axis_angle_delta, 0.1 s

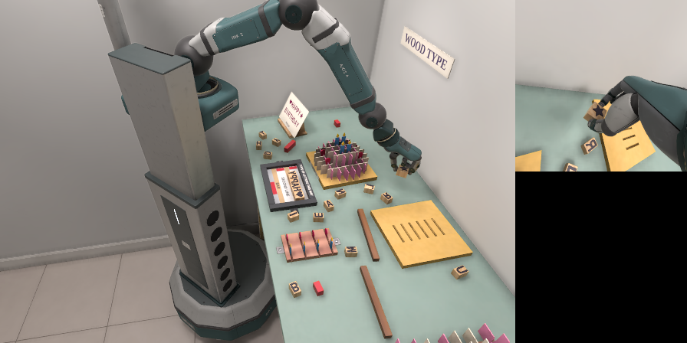R 317 -612 114, 16 -1 -99, 17 -98 4, 15, tips 16 26 124, 16 67 125, 7 45 63. Base. Camera -569 -762 824, 57 49 -66, 62 -79 -5

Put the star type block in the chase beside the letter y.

position: 0.0 0.0 0.0; gripper: 0.0; thumb: 0.2 1.8 -0.5; index: 0.2 -1.8 -0.5; middle: 0.0 0.0 0.0
base: -0.1 0.0 0.1
